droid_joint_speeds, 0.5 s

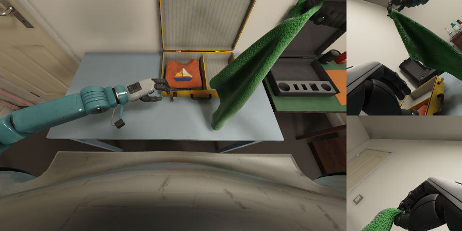R joints 106 110 -89 143 9 14 89, 373 -230 452, 59 65 -47, 32 35 88, 0, tips 15 42 124, 21 57 125, 5 49 123. L joints 41 57 -65 131 38 -13 15, 389 44 172, 29 -57 -77, -34 69 -64, 30, tips 15 -24 124, 22 -69 126, 4 -69 125. Torso joints 302. Base. Head 1 66. Camera 130 1 554, 41 0 -91, 1 -100 0

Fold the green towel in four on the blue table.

[-0.03, -0.17, -0.01, -0.26, 0.01, 0.43, 0.02, 1.00, 0.000, 0.000, 0.000, 0.000, 0.000, 0.000, 0.000, 0.000, 0.000, 0.00, 0.00, 0.00, 0.00, 0.00, 0.00, 0.00, 0.69, 0.000, 0.000, 0.000, 0.000, 0.000, 0.000, 0.000, 0.000, 0.000, 0.000, 0.000, 0.000, 0.000, 0.00, 0.00]
